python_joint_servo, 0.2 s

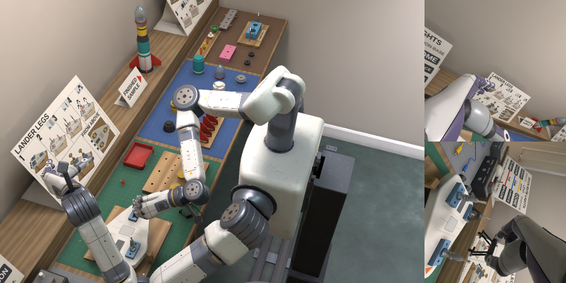R joints 79 4 -116 117 1 -92 41, 461 78 1031, 81 -32 -50, 38 92 3, 10, tips 17 30 124, 16 64 125, 7 45 63, -10 43 55, -22 42 51. L joints 45 35 4 113 71 -86 86, 564 223 1358, 21 -94 -26, -93 -27 26, 96, tips 15 12 123, 21 -106 124, 4 -106 125, -13 -107 122, -28 -104 102. Torso joints 819. Camera -85 924 2364, 23 -65 -72, -94 -34 1
right.servo_j([1.380, 0.075, -2.030, 2.046, 0.021, -1.606, 0.714])
right.gripper.move(0.010)
right.move_thumb(0.017, 0.030, 0.124)
right.move_index(0.016, 0.064, 0.125)
right.move_middle(0.007, 0.045, 0.063)
right.move_ring(-0.010, 0.043, 0.055)
right.move_little(-0.022, 0.042, 0.051)
left.servo_j([0.785, 0.619, 0.075, 1.968, 1.233, -1.507, 1.501])
left.gripper.move(0.096)
left.move_thumb(0.015, 0.012, 0.123)
left.move_index(0.021, -0.106, 0.124)
left.move_middle(0.004, -0.106, 0.125)
left.move_ring(-0.013, -0.107, 0.122)
left.move_little(-0.028, -0.104, 0.102)
torso.move(0.819)

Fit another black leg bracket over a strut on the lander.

right.servo_j([1.320, 0.005, -2.039, 1.974, -0.167, -1.497, 0.573])
right.gripper.move(0.000)
right.move_thumb(0.019, 0.050, 0.116)
right.move_index(0.019, 0.042, 0.117)
right.move_middle(0.007, 0.045, 0.062)
left.servo_j([0.784, 0.620, 0.077, 1.967, 1.234, -1.507, 1.500])
